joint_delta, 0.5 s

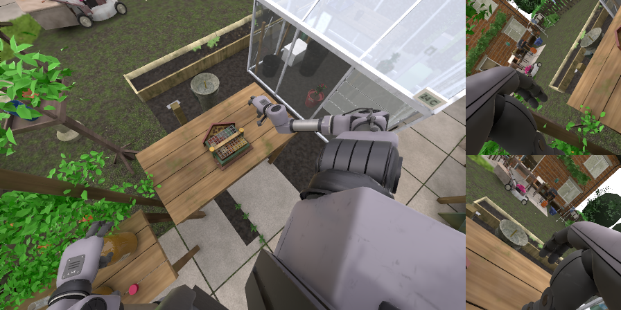R joints -38 55 95 -29 -33 96, 359 -599 222, 23 -26 -94, 83 -46 33, 69, tips 15 5 124, 24 89 125, 5 89 125, -11 40 66, -27 38 59. L joints 11 5 135 32 -96 -33, 480 200 422, 34 -2 -94, -63 74 -24, 72, tips 15 -4 124, 24 -90 126, 5 -90 125, -11 -40 66, -27 -38 59. Torso joints 667. Base. Head -60 69. Camera 188 -49 954, 18 -31 -93, -87 -50 0

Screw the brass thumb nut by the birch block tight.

done
